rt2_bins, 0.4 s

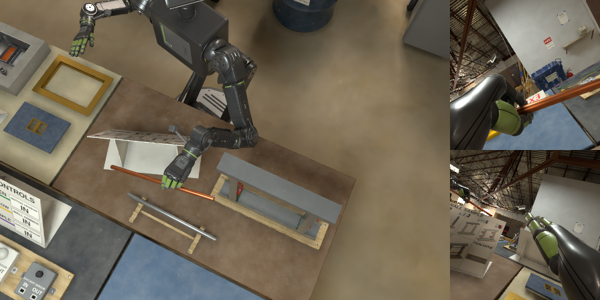R 331 -302 200, 45 67 -58, 59 27 76, 30, tips 56 104 74, 27 144 97, 4 154 102, -17 145 97, -39 121 88. L 561 382 316, 66 1 -75, -74 -18 -65, 0, tips 15 -38 123, 17 -49 124, 6 -45 63, -10 -43 56, -22 -42 51. Base. Camera 732 816 1710, -28 -24 -93, -66 75 0

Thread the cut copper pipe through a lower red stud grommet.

0 128 128 128 128 128 128 177 128 128 128 128 128 128 128 128 128 128 128 128 128 128 128 99 137 195 136 94 128 255 129 128 128 128 128 128 128 128 128 128 128 128 128 128 128 128 128 128
